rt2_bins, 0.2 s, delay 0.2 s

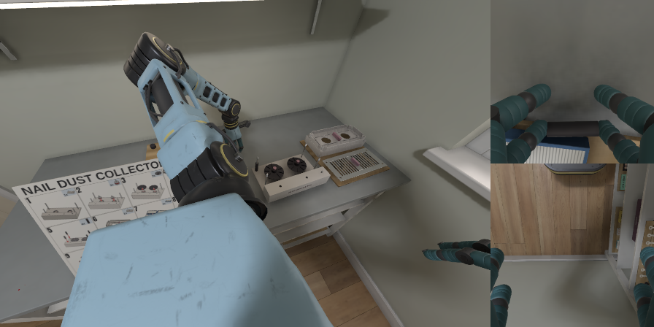R 411 -21 275, 0 0 -100, 0 100 0, 112, tips 19 -66 131, 19 66 131, -19 66 131, -19 -66 131. L 198 643 29, 3 1 -100, 17 -99 0, 35, tips 18 26 131, 19 -26 131, -19 -29 132, -19 30 132. Base. Head 72 49. Camera 76 78 577, 20 63 -75, 95 -30 0

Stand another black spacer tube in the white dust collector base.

0 128 128 128 128 128 128 0 128 128 128 128 128 128 128 128 128 128 128 128 153 138 122 128 128 147 175 128 128 128 128 128 128 128 129 128 128 126 127 128 128 128 128 128
